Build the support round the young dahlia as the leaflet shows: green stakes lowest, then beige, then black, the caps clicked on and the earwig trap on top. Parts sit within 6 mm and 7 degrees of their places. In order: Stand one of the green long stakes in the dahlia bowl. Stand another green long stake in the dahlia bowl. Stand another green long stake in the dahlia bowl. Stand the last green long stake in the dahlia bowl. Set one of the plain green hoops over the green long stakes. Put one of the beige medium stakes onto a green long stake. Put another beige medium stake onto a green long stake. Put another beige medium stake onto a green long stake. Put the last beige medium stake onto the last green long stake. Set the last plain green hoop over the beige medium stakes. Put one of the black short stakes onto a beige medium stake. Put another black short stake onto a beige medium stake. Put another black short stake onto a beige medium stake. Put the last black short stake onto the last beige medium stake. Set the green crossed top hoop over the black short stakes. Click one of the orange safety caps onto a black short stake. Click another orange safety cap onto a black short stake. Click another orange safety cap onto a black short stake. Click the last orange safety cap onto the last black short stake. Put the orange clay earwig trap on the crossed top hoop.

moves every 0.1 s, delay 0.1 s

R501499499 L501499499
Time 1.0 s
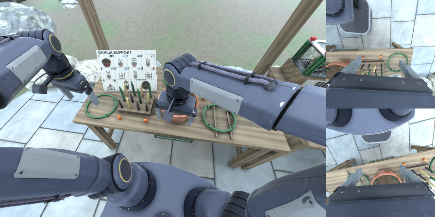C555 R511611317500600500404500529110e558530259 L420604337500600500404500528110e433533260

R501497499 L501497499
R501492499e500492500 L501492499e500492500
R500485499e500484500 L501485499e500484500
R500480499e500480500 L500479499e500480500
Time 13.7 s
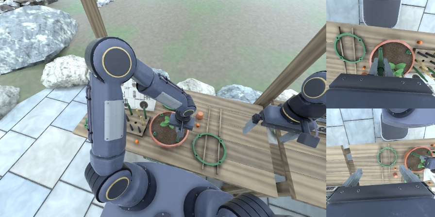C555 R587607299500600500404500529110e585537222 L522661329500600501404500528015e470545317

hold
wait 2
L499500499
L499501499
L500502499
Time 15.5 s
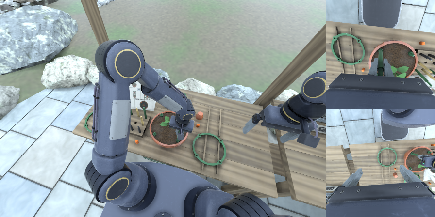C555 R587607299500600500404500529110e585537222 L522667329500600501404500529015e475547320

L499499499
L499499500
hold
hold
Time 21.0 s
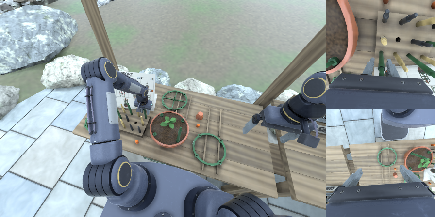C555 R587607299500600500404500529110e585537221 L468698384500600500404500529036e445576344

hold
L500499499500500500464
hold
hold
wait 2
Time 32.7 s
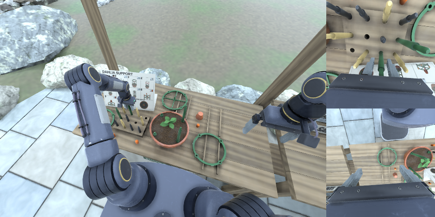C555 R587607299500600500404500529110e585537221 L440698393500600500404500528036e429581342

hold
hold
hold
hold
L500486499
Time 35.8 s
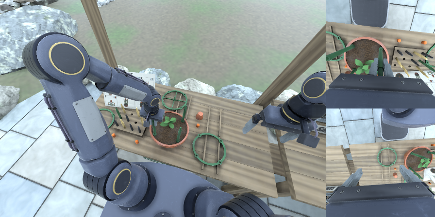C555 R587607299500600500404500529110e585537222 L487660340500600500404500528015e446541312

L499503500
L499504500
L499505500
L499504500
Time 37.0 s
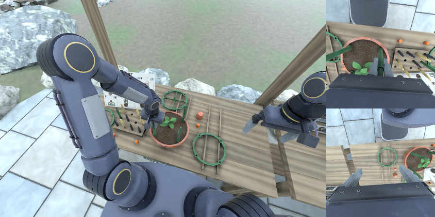C555 R587607299500600500404500529110e585537222 L487666340500600500404500528015e449543316

L499505499
L500504500
L500502500
hold
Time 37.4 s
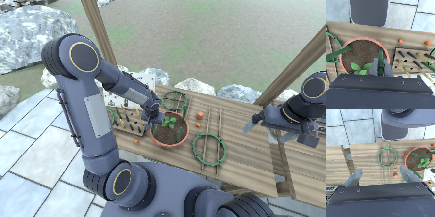C555 R587607299500600500404500529110e585537222 L487668341500600500404500528015e450544318

hold
L500501499500500500521
hold
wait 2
L499501499
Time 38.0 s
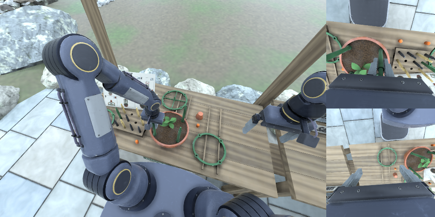C555 R587607299500600500404500529110e585537222 L487668341500600500404500528024e450544318

hold
hold
hold
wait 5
L499485499
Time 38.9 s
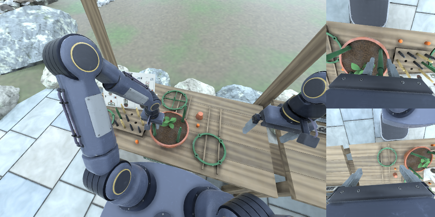C555 R587607299500600500404500529110e585537222 L487668341500600500404500528036e450544318

L499469499
L499456499
L497450501
L487460507500500500500
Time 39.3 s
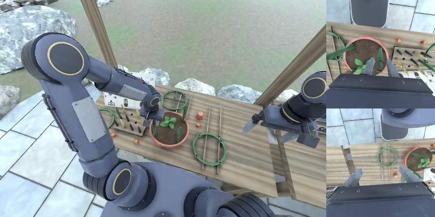C555 R587607299500600500404500529110e585537222 L487656341500600500404500528036e444540309

L475477515
L462497523
L452510529
L449518531
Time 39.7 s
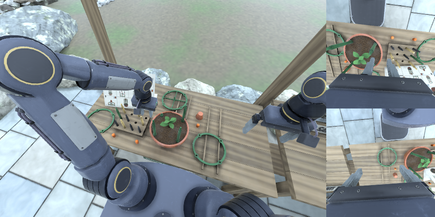C555 R587607299500600500404500529110e585537222 L477645347500600500404500528036e437537301

L448522532
L449523532
L448523532e485518522
L449522531e483521522
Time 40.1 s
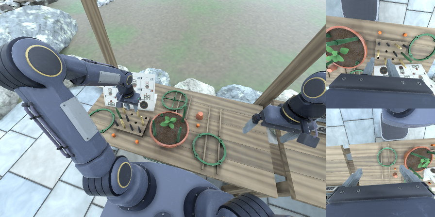C555 R587607299500600500404500529110e585537222 L457653360500600499404500528036e433542309

L449523531
L451523530
L452524529
L464525523
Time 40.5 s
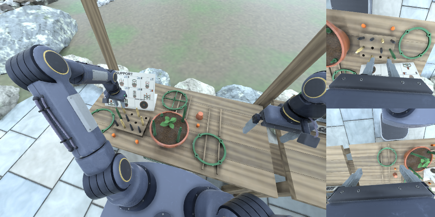C555 R587607299500600500404500529110e585537221 L432665376500600499404500528036e426553319

L477525515
L490521507
L497516502
L500508499
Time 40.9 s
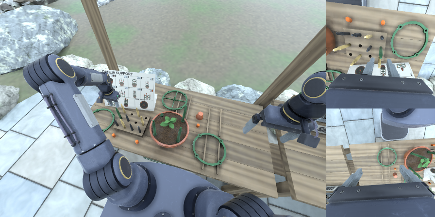C555 R587607299500600500404500529110e585537221 L421676383500600499404500528036e421563327

hold
L501499499
hold
hold
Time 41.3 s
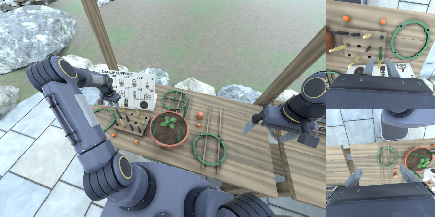C555 R587607299500600500404500529110e585537221 L421678383500600500404500528036e421564328

hold
hold
L501499499
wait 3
L500509499
L500520499
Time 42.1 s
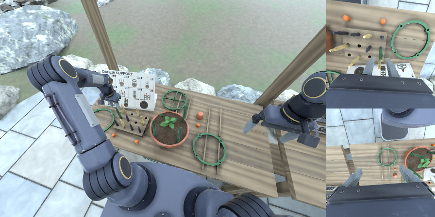C555 R587607299500600500404500529110e585537221 L421678383500600500404500528036e421564328

L500528499
L500532499
L500528499
L500520499
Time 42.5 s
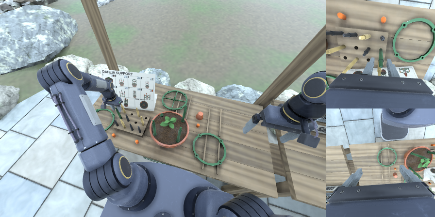C555 R587607299500600500404500529110e585537221 L421690383500600500404500528036e421571333

L500515498
L500511499
L501506499
hold
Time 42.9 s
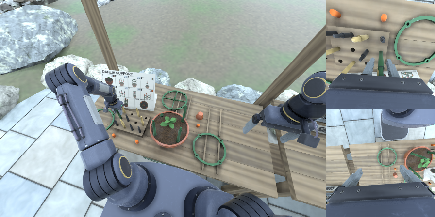C555 R587607299500600500404500529110e585537221 L421698383500600500404500528036e421576336

hold
L500499499500500500464
hold
hold
hold
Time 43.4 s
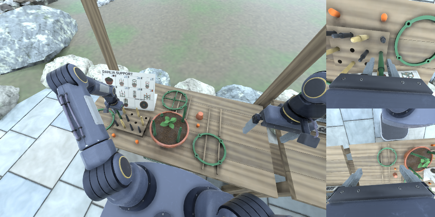C555 R587607299500600500404500529110e585537221 L421698383500600500404500528036e421577336

hold
hold
hold
hold
L500485500
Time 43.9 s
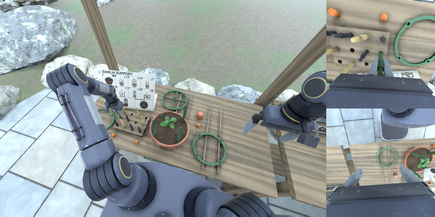C555 R587607299500600500404500529110e585537221 L421698383500600500404500528015e421577336

L501470500
L504455498
L508445498
L519443498
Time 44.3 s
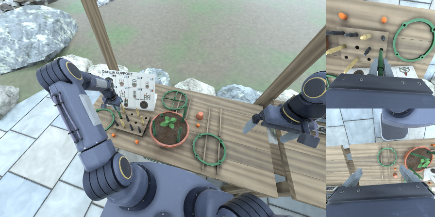C555 R587607299500600500404500529110e585537221 L422683383500600500404500528015e422569331

L530449496
L541457495
L549465495e516481488
L554475494
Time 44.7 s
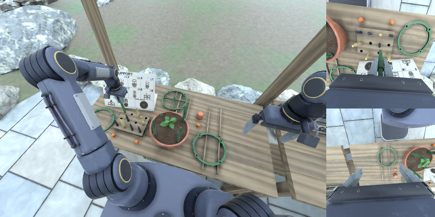C555 R587607299500600500404500529110e585537222 L434664382500600500404500528015e428554323

L559482494
L561488494
L560492494
L560493494
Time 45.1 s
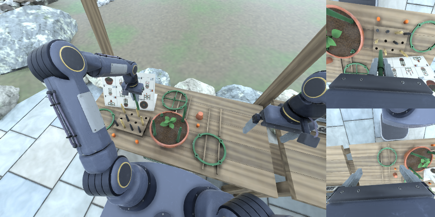C555 R587607299500600500404500529110e585537222 L459655380500600500404500528015e437550321

L559494493
L559495493
L555497495
L540505496
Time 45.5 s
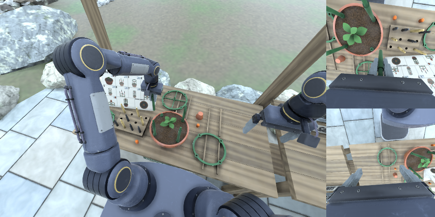C555 R587607299500600500404500529110e585537221 L489653377500600500404500528015e449550324

L523512497
L510515498
L502514499
L499508499
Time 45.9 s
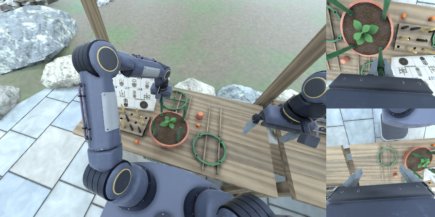C555 R587607299500600500404500529110e585537221 L498658376500600500404500528015e456552328

hold
hold
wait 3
L498499500
hold
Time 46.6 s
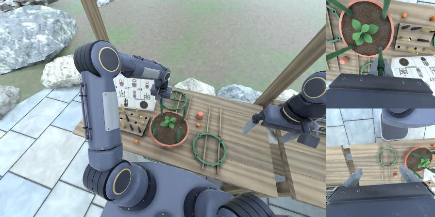C555 R587607299500600500404500529110e585537221 L498660376500600500404500528015e457553329

hold
hold
L500501499
L500503499
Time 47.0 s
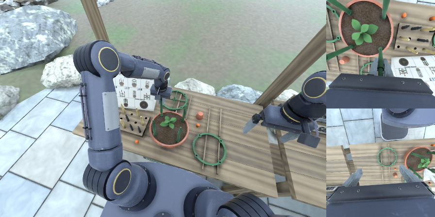C555 R587607299500600500404500529110e585537221 L498660376500600500404500528015e457553329

L499504499
L499505499
L499505499
L500504499
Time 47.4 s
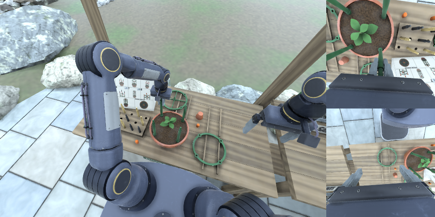C555 R587607299500600500404500529110e585537221 L498662376500600500404500528015e457554330

L500504499
L499504500
L499504500
L499504499
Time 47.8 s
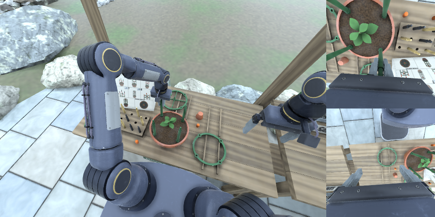C555 R587607299500600500404500529110e585537221 L498664376500600499404501528015e457555331

L499504499
L499504499
L499504500
L499504500
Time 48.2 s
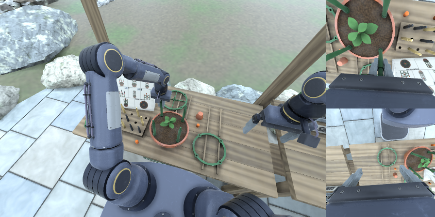C555 R587607299500600500404500529110e585537221 L498666376500600500404500528015e458556332

L499504499
L499503499
hold
hold
L499501500500500500521
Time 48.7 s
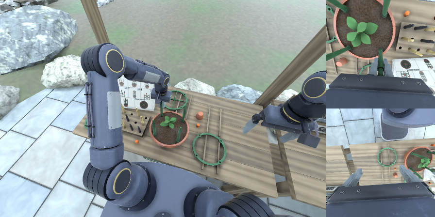C555 R587607299500600500404500529110e585537221 L498668376500600500404500528015e458557333

hold
hold
hold
hold
